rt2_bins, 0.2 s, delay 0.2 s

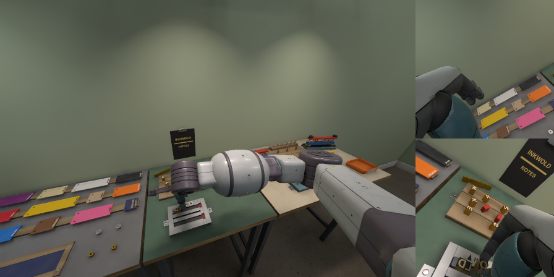R 614 -70 68, -9 1 -100, 98 -15 -9, 3, tips 21 41 153, 24 74 155, 9 55 86. L 561 379 477, 0 0 -100, -100 0 0, 119, tips 22 14 152, 30 -130 154, 6 -130 154. Camera 212 -32 596, 82 -31 -48, -35 -94 0

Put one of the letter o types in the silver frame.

0 128 128 127 128 128 128 255 128 128 128 128 128 128 128 128 128 128 128 128 128 128 128 0 128 128 128 128 128 128 128 128 128
